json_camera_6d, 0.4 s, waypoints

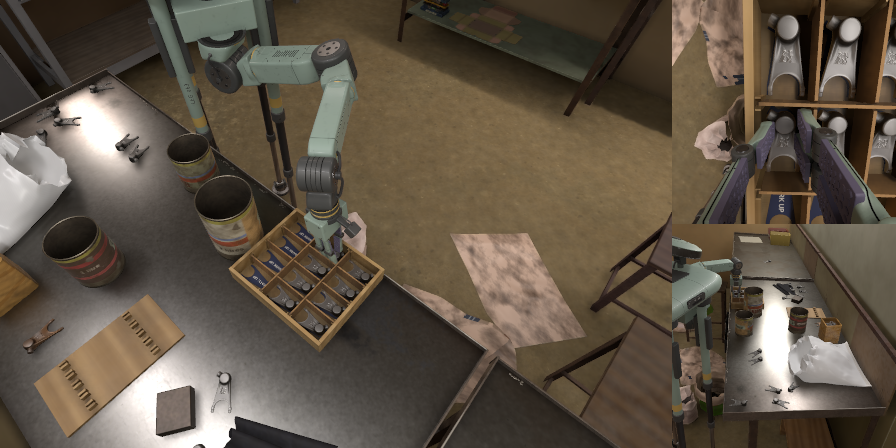R -5 63 929, 12 64 76, -62 64 -44, 26. Base. Camera 840, -1 -57 -82
{"arm": {"position": [-0.005, 0.063, 0.929], "rotation": [0.772, 0.422, -0.475, -0.624, 0.644, -0.443], "gripper": 0.026}, "base": [0.000, 0.000, 0.000]}

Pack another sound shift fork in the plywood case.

{"arm": {"position": [-0.005, 0.044, 0.905], "rotation": [0.773, 0.426, -0.470, -0.624, 0.644, -0.443], "gripper": 0.021}, "base": [0.000, 0.000, 0.000]}
